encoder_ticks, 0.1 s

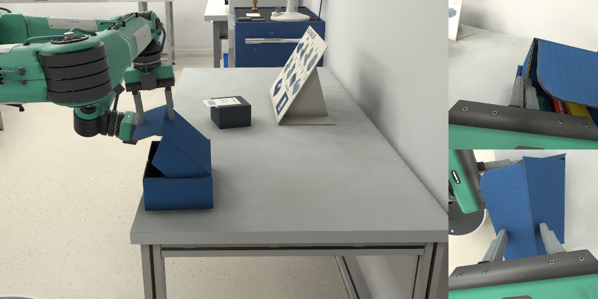R joints 95 19 -89 101 89 -90 -7, 549 6 966, 11 0 -99, 99 -1 11, 58. L joints 85 30 -121 127 -10 -98 118, 569 109 889, 98 1 -20, 1 -100 3, 2. Torso joints 570. Base. Camera 648 -1178 1349, 5 93 -37, 100 -6 -1
3129,2260,1033,3197,3058,1019,1965,58,3013,2393,666,3492,1937,935,3388,2,570,0,0,2048

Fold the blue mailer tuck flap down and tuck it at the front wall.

3129,2260,1033,3196,3057,1019,1964,58,3013,2393,665,3491,1934,934,3390,0,570,0,0,2048
